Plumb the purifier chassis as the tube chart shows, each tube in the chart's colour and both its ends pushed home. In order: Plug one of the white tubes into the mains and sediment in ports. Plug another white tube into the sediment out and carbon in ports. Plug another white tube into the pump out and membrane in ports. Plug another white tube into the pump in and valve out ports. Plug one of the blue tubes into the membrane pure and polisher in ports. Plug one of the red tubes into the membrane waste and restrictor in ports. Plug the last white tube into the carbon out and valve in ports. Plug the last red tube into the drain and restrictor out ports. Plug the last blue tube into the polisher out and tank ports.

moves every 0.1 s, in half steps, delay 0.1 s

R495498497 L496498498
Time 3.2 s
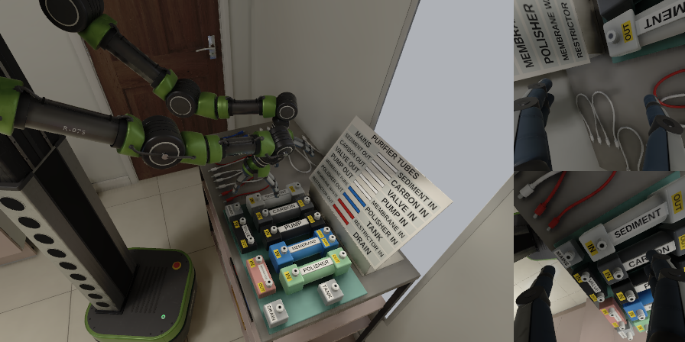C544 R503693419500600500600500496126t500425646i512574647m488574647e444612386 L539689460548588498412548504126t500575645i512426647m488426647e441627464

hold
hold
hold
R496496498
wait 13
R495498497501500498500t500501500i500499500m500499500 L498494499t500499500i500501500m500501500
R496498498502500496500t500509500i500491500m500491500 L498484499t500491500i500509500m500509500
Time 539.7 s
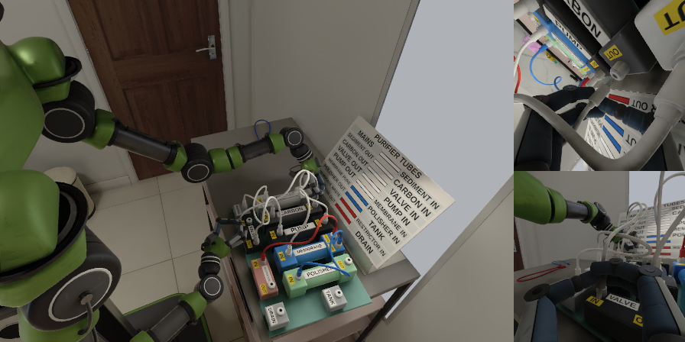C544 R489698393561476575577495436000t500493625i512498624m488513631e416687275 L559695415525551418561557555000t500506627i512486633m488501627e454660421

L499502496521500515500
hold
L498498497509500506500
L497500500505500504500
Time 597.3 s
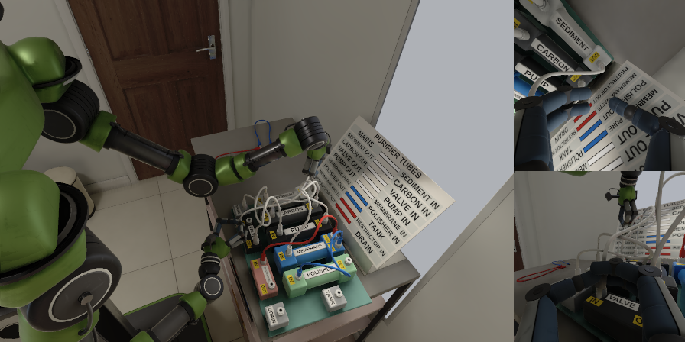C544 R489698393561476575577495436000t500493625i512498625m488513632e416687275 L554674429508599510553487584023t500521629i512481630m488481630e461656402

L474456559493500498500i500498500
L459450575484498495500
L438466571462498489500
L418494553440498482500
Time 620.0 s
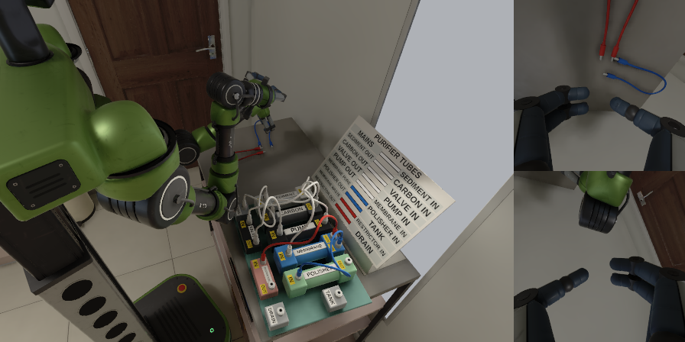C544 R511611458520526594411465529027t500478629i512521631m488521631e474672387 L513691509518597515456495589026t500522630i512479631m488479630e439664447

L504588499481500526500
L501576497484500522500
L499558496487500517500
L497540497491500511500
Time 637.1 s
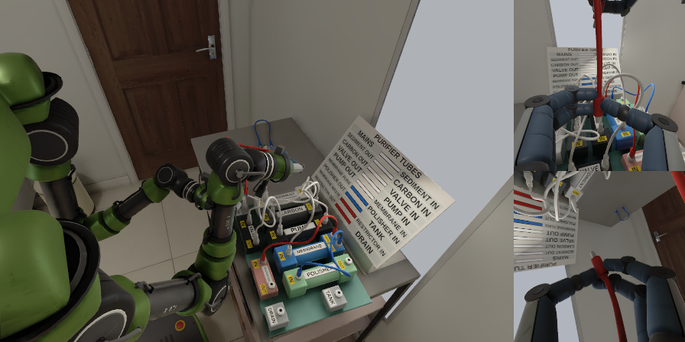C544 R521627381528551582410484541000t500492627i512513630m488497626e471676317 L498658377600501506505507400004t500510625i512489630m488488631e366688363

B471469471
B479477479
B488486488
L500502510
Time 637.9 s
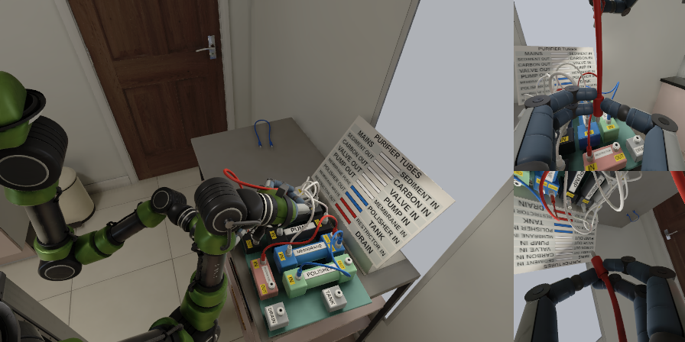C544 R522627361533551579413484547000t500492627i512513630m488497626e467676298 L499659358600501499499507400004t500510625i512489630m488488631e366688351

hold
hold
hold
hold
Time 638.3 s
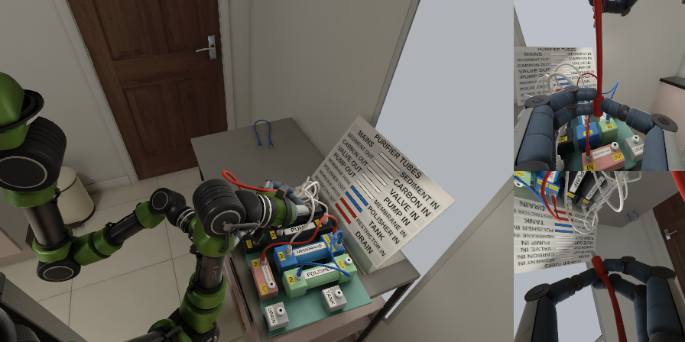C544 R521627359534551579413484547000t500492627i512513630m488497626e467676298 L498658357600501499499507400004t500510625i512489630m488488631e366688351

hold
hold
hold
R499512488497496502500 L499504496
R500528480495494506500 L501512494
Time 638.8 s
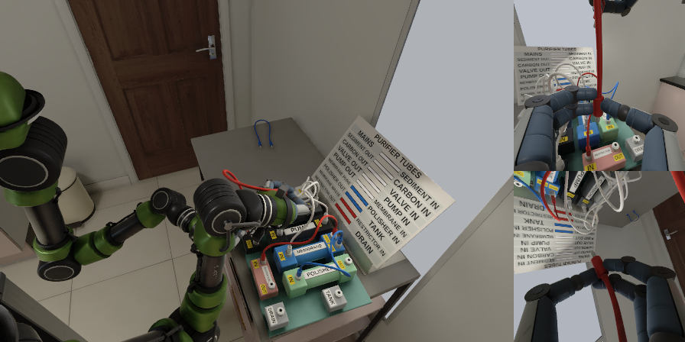C544 R521627360533551579413484547000t500492627i512513630m488497626e467676298 L498658357600501499499507400004t500510625i512489630m488488631e366688351

R503554463489488513500 L503524490
R502576449485482516500 L504532485
R503596436481478521500 L506544481500502500500
R502608427478474524500 L508554477
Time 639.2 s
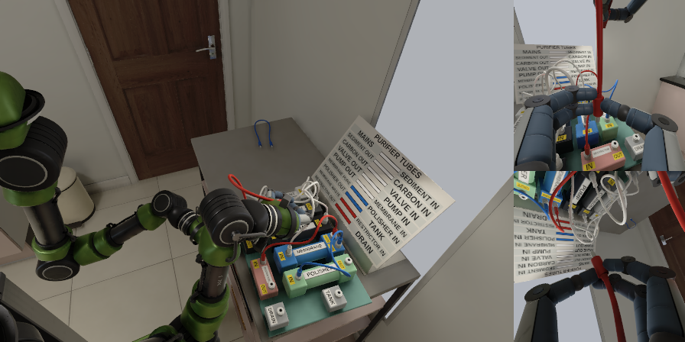C544 R522636355525557578411481542000t500492627i512513630m488497626e467679290 L499662356600501499499507400004t500510625i512489630m488488631e365688351

R504614423477472526500 L508564474
R502618422477472529500t500518488i500474480 L510570473
R502620424478472528500t500521481i500476486 L509574471
R500620426478472528500 L509576471500502497500
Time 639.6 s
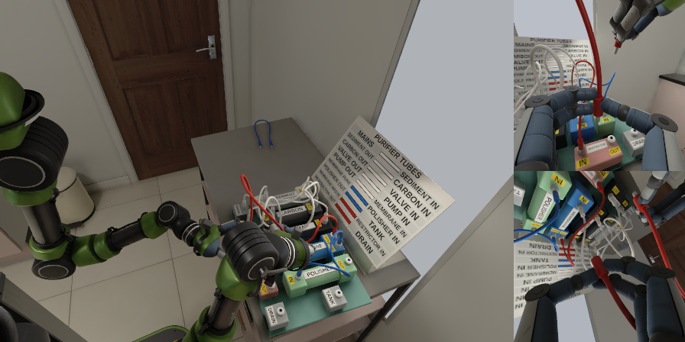C544 R522654343505569573409473532000t500492627i512513630m488497626e465684279 L501672352600501498498507400004t500510625i512489630m488488631e363687352

R500622428480472527500 L508572470
R501624433483474527500 L507568473
R499626441486476525500 L507562475501500502500
R498626452488480521500 L506556478
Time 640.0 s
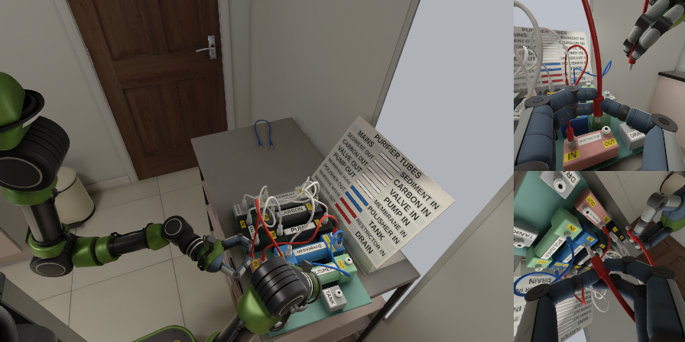C544 R522674332484575564410462521000t500492627i512513631m488496626e461686271 L502683348600500497497507400004t500510625i512489630m488488631e362687354

R498616470 L503550480
R497604482 L503544483
R498584494 L502536486
R498566497 L502530489
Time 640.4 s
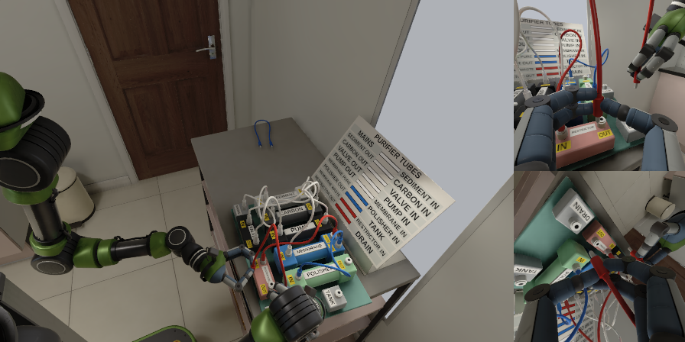C544 R522692327473576560412456516000t500492626i512513631m488496626e454689267 L503691345600501498498508400004t500510625i512489630m488488631e362687355

R499548498 L502522489
R499536498 L500516493
R499524498 L499510496
hold
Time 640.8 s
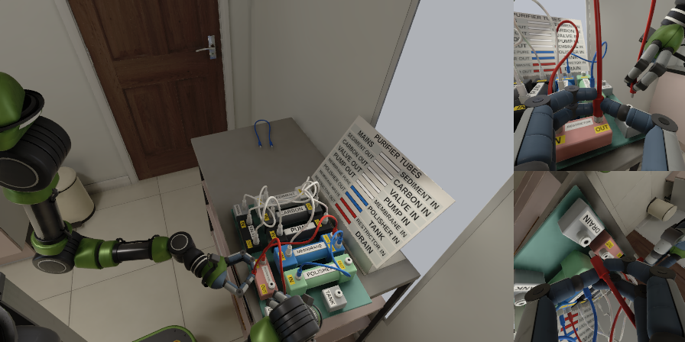C544 R522700327474576560412456517000t500492626i512513631m488496626e451689265 L504695344600501498497508400004t500510625i512489630m488488631e363688356

R497506500
hold
hold
L499498498
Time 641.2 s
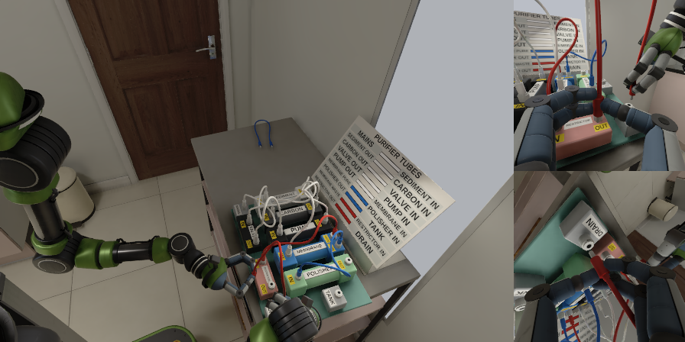C544 R522701327474576560412456517000t500492626i512513631m488496625e450690265 L504696343600501497497508400004t500510625i512489630m488488631e363688356

hold
hold
hold
hold
R498498501 L498500501
hold
hold
hold
L497498500
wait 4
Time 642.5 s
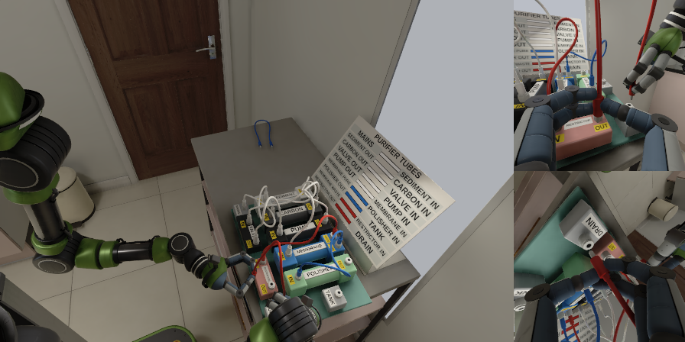C544 R522701327474576560412456517000t500492626i512513631m488496625e451690265 L504696344600501497497508400004t500510625i512489630m488488631e363688356

hold
Rt500520483
hold
hold
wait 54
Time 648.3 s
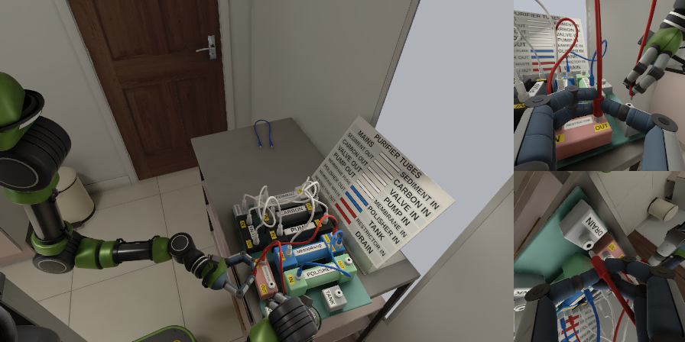C544 R522701327474576560412456517000t500493626i512513631m488496625e451690265 L504696344600501497497508400004t500510625i512489630m488488631e363688356

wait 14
R497500500
R494502502
R492504503
R494506505
R495510504
R496514501
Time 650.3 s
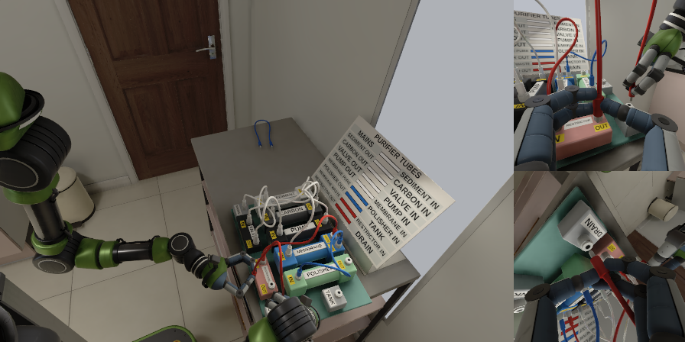C544 R521702327474576560412456517000t500493626i512513631m488496625e450690265 L504696344600501497497508400004t500510625i512489630m488488631e363688356

R497516500
R497514500
R497510500
R497508500
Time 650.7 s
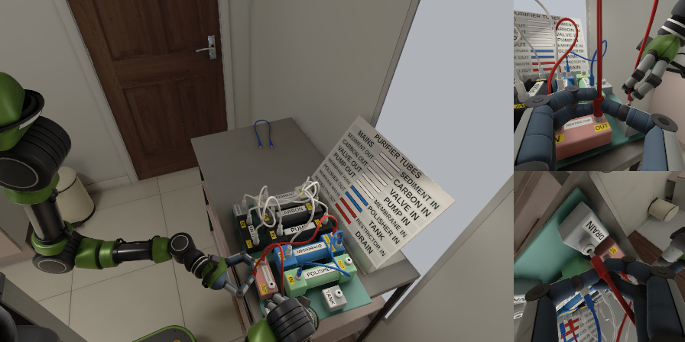C544 R521704328474576560412456517000t500493626i512513631m488496625e449690264 L504696344600501497497508400004t500510625i512489630m488488631e363688356

R499508498
R499510498
R499512498t500518486i500477487m500494495
Rt500520483i500475485m500492493
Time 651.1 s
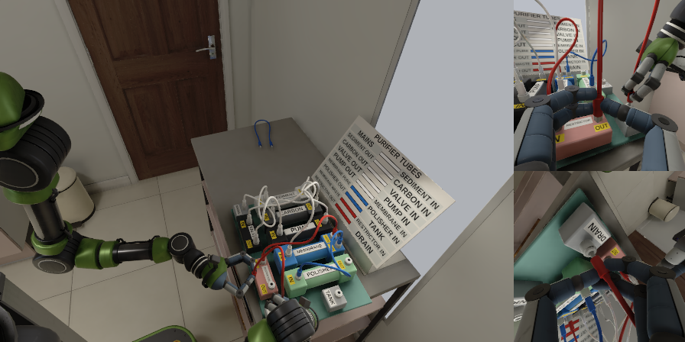C544 R521706328474576560412456517000t500493626i512514631m488496625e448690264 L504695344600501497497508400004t500510625i512489630m488488631e363688356

R497506500
Rm500492494
hold
hold
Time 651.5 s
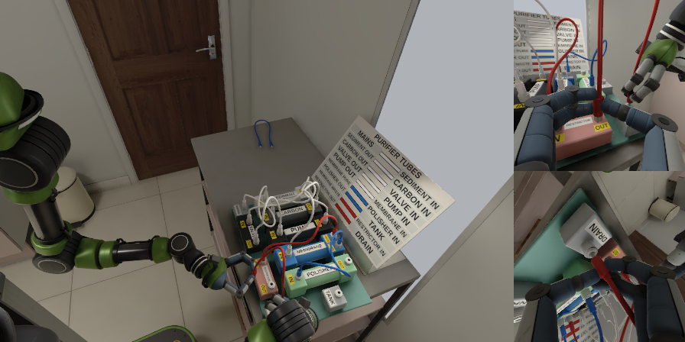C544 R521706328474576560412456517000t500493626i512514631m488496625e448690264 L504696344600501497497508400004t500510625i512489630m488488631e363688356

R496506498
hold
R496508498
R498508497
hold
R496510495
hold
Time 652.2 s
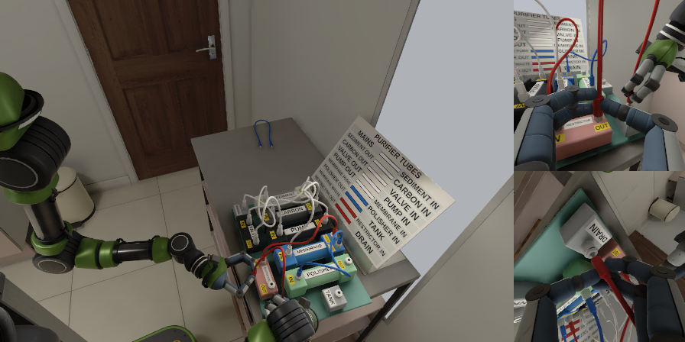C544 R521706328474576560411457517000t500493626i512514631m488496625e448690264 L504696344600501497497508400004t500510625i512489630m488488631e363688356

hold
hold
hold
R496506498
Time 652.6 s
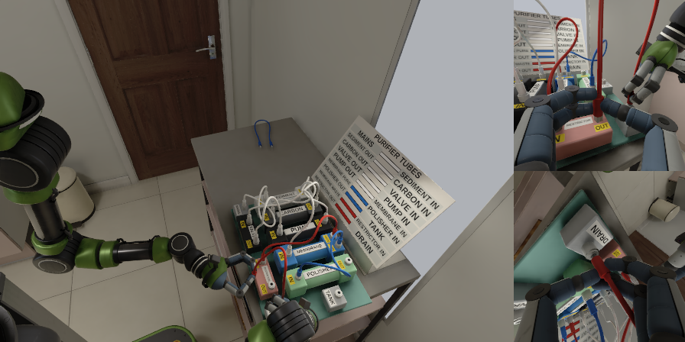C544 R521707328474576560412457517000t500493626i512514631m488496625e448690264 L504696344600501497497508400004t500510625i512489630m488488631e363688356

hold
hold
R496504498t500518486i500477487m500494495
R497502500t500507494i500486493m500504500
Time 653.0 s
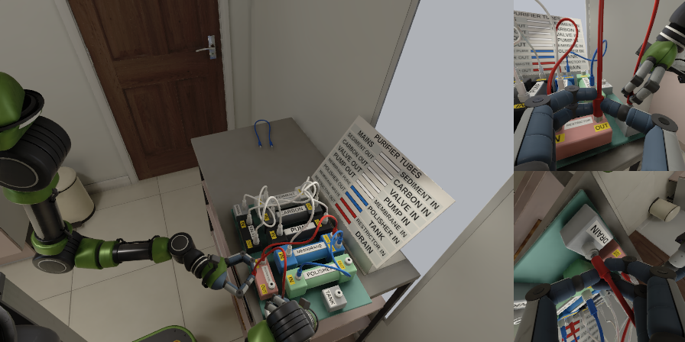C544 R521707328474576560411457517000t500493626i512514631m488496625e448690264 L504695344600501497497508400004t500510625i512489630m488488631e363688356

R497500500t500493501i500499498m500518504
Rt500487504i500505500m500518505
R499498498495500496500t500486504i500505500m500518505
R499494498486500491500i500505500m500511503
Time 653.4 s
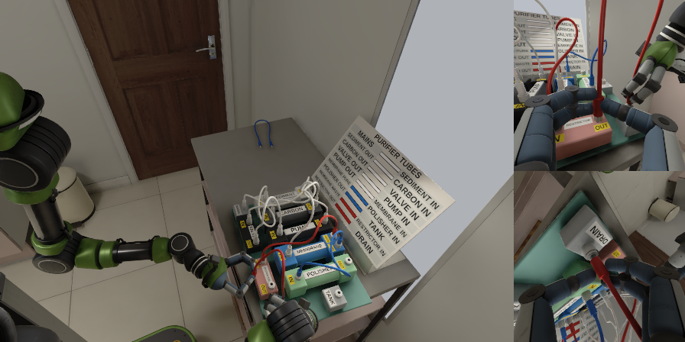C544 R521707328474576559412457517016t500482629i512518631m488513630e448690264 L504696344600501497497508400004t500510625i512489630m488488631e363688356

R498484494473502483500t500497501i500502500m500506501
R496478491457502475500
R495472489440502465500t500501500
R493472490427504457500
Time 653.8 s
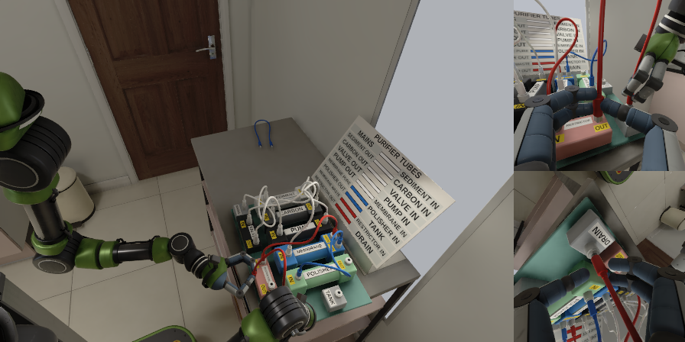C544 R521705326484589543407471525023t500479630i512520631m488519631e449690266 L504695344600501497497508400004t500510625i512489630m488488631e363688356

R494476495422504453500
R496482498424504454500
R502486499441504463500
R509490496460502475500
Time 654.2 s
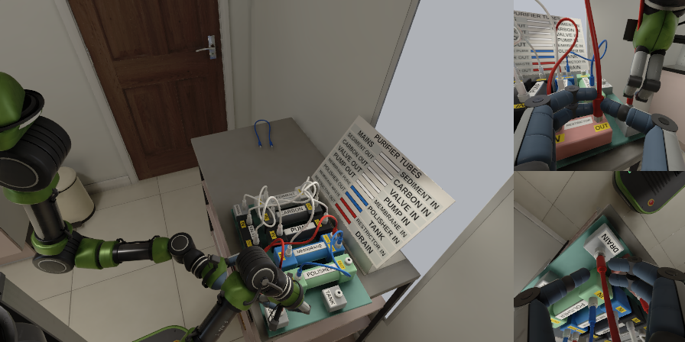C544 R521702325507600505405505531023t500479630i512520631m488519631e449689272 L504696344600501497497507400004t500510625i512489630m488488631e363688356

R517492493
R522496489
R525496490
R523498491
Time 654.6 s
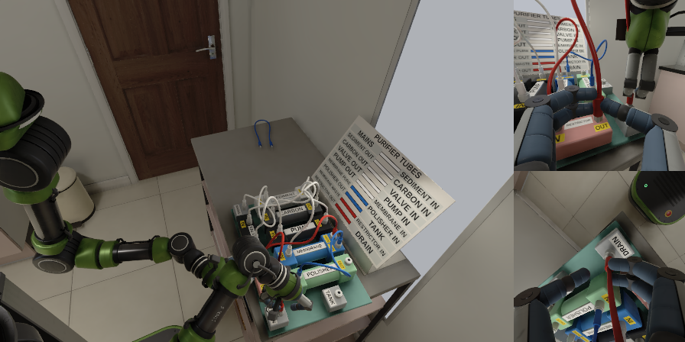C544 R525701323513599496406513531023t500479630i512520631m488520631e450688274 L504696344600501497497507400004t500510625i512489630m488488631e363688356

R517502493
R509506496
R502508496m500497499
R499510498
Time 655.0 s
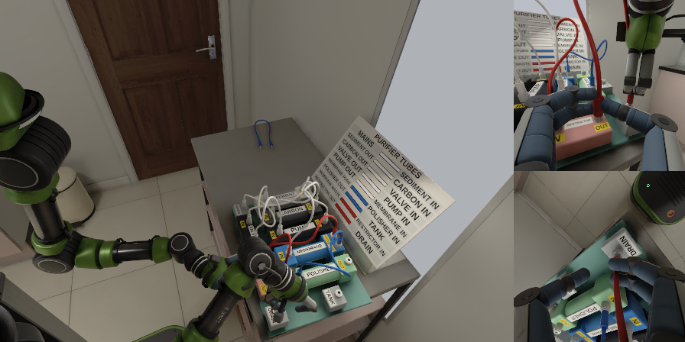C544 R527702323513599496406513531023t500479630i512520631m488520631e450688275 L504696344600501497497507400004t500510625i512489630m488488631e363688356

R498518497
R498526497
R498530497
R498536497i500501501
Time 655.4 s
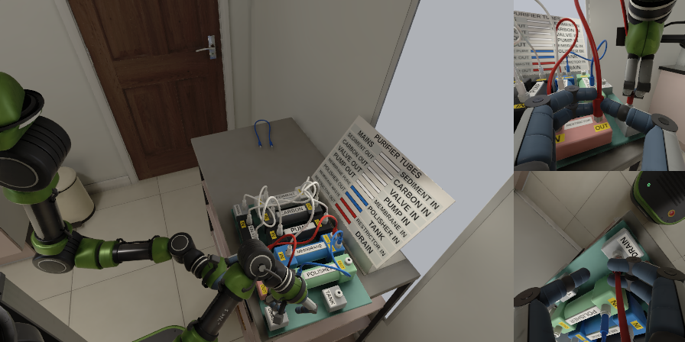C544 R527704323513599496406513531020t500479630i512517629m488516628e450688274 L504695344600501497497508400004t500510625i512489630m488488631e363687356

R498540494m500503503
R498544494m500504505
R500542493i500505505m500506506
Ri500507506m500508508
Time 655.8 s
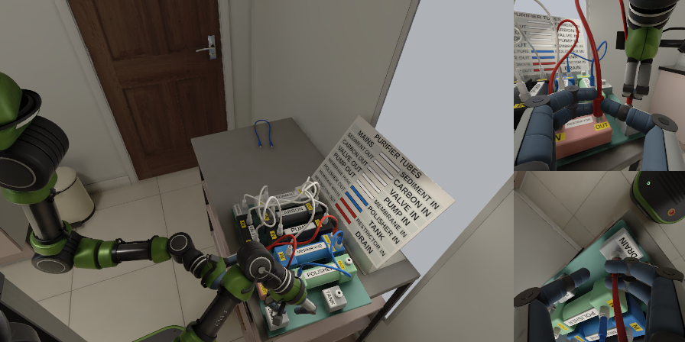C544 R526705323513599497406513531017t500479630i512514626m488513625e449689273 L503695344600501497497508400004t500510625i512489630m488488631e363687356

Ri500508508m500511510
Ri500509509m500512511
Ri500509508m500512510
R501534494i500510509m500513511
R501534494m500514511
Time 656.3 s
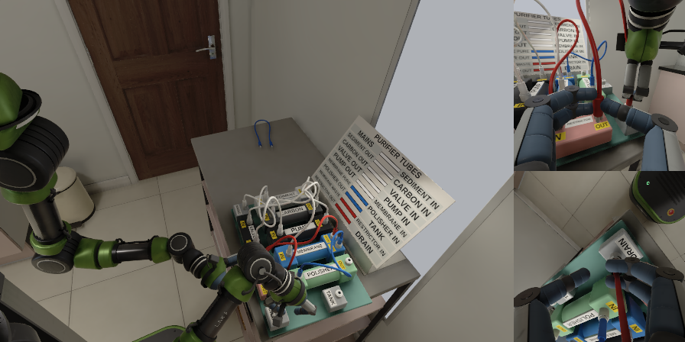C544 R526706323512599497406512531019t500479630i512516628m488514627e449689273 L503695344600501497497508400004t500510625i512489630m488488631e363688356

R499526496i500511509m500515511
R498518497497500500500i500511508m500516511
R496510498m500516510
R493506500500500500500i500511507m500516509
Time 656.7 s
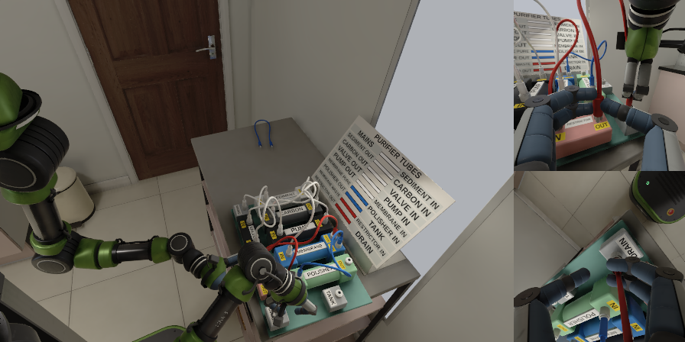C544 R527705323512599498406512531021t500479630i512518631m488517630e450689274 L503695344600501497497508400004t500510625i512489630m488488631e363688356

R490502503i500510505m500516508
R484496505
R478492506m500514505
R474488504i500507502
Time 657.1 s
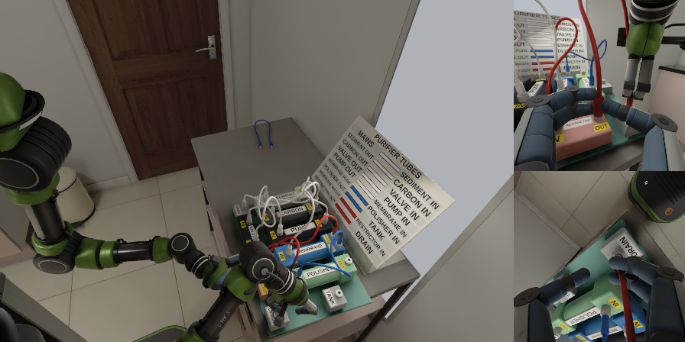C544 R526704323511599498406511531025t500479630i512522634m488520635e450689274 L504696343600501497497508400004t500510625i512489630m488488631e363688356

R472488503i500506501m500511502
R474488502i500502499m500506500
R483490500i500494496m500492495
Ri500493495m500489494
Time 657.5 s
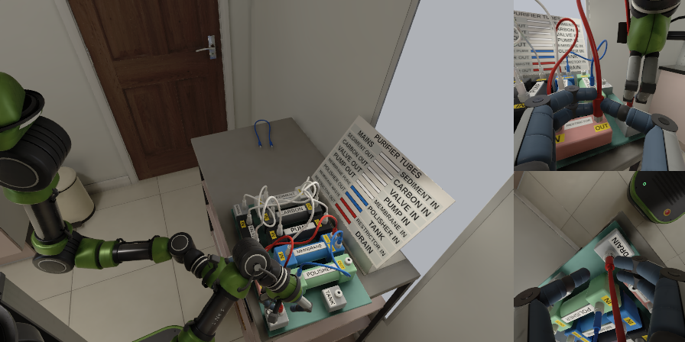C544 R522702324512599498406512531032t500479630i512526635m488531636e448689273 L504695344600501497497508400004t500510625i512489630m488488631e362688356

Ri500494497m500490496
Rm500495498
hold
Rm500499499
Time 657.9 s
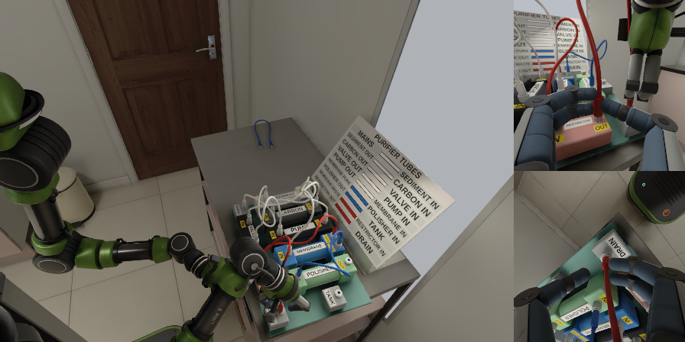C544 R522702324512599498406512531023t500479630i512519631m488519631e448689273 L504695344600501497497508400004t500510625i512489630m488488631e363688356

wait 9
R498498497
R495496494
R492494489
R491494487
R492494486
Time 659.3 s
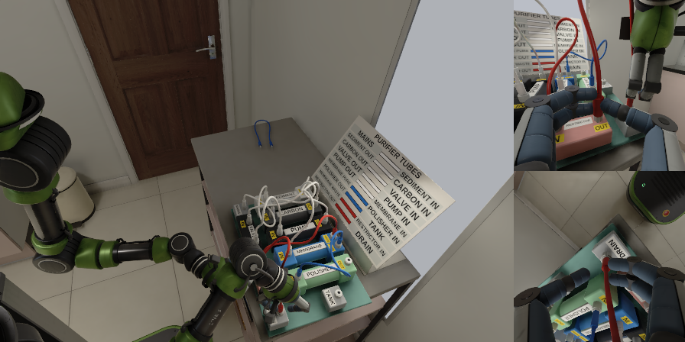C544 R521701322512599498406512531023t500479630i512519631m488519631e448689273 L504696344600501497497508400004t500510625i512489630m488488631e363688356

R494494485
R494494485
R494494485
R494494485
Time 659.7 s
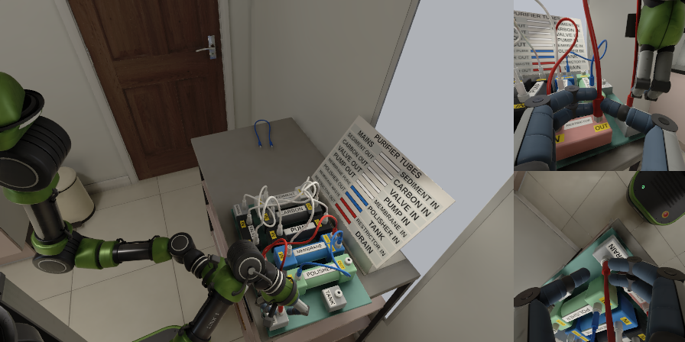C544 R521701321512599498406512531023t500479630i512519631m488519631e447689272 L504696344600501497497508400004t500510625i512489630m488488631e363688356

R494492485
R497492485
R497492485
R498490487
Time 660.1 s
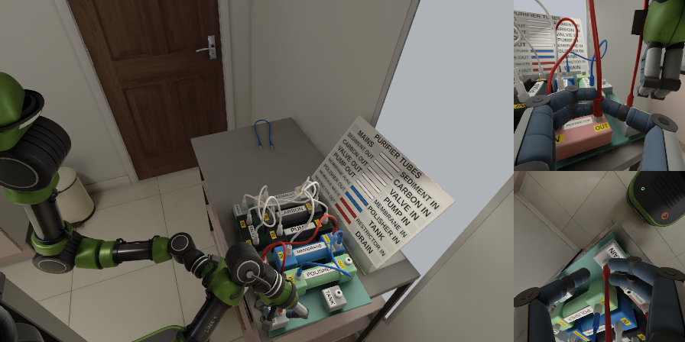C544 R520699318512599498406512531023t500479630i512519631m488519631e446690270 L504696344600501497497508400004t500510625i512489630m488488631e363688356

R498488487
R499488488
R501488487
R501488487
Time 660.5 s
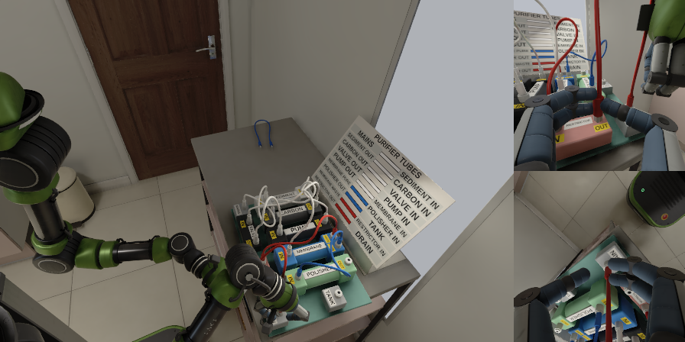C544 R520698316512599498406512531023t500479630i512519631m488519631e446690270 L504696344600501497497508400004t500510625i512489630m488488631e363688356

R499486488
R500486490
R500486490
R500486490
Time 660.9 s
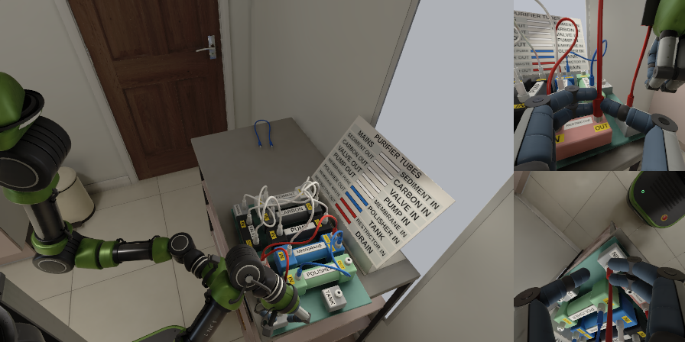C544 R520696315512599498406512531023t500479630i512519631m488519631e446690270 L504696344600501497497508400004t500510625i512489630m488488631e363688356

R500486490
R501486492
R501484492
R501484492
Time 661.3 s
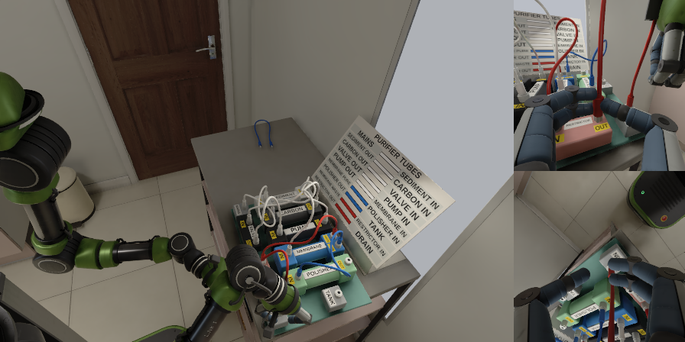C544 R521694313512599498406512531023t500479630i512519631m488519631e447689270 L504696344600501497497508400004t500510625i512489630m488488631e363688356

R500484493
R501484494
R501484494
R501484494
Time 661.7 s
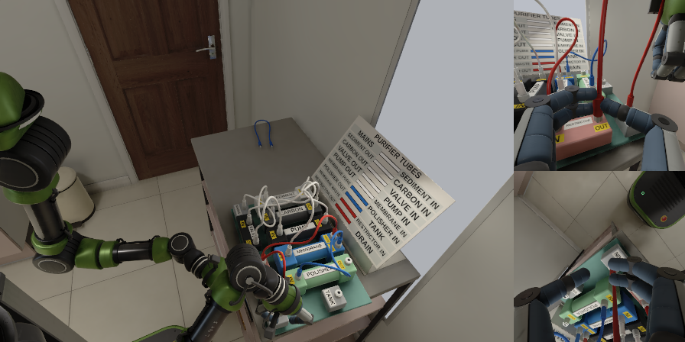C544 R521691313512599498406512531023t500479630i512519631m488519631e448689271 L504696344600501497497508400004t500510625i512489630m488488631e363688356

R501484494
R501484494
R501484494
R499484496
